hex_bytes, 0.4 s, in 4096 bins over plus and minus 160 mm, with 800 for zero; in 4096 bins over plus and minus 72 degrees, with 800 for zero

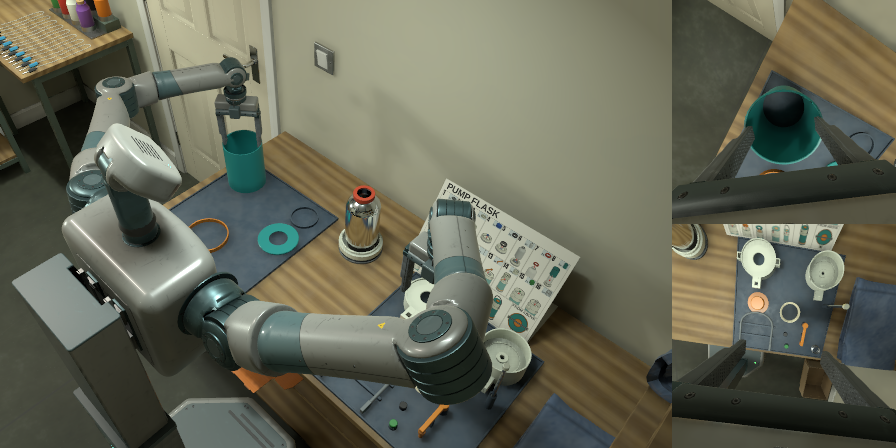R 215 1003 702, 0 100 0, 73 0 -69, 128. L -293 1212 1489, 0 100 0, 100 0 -10, 104. Base. Camera 1393, 1 73 68, 100 -1 0

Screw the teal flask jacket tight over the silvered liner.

8057FF8028008008000007928BB48C8007F97C81DA800800800
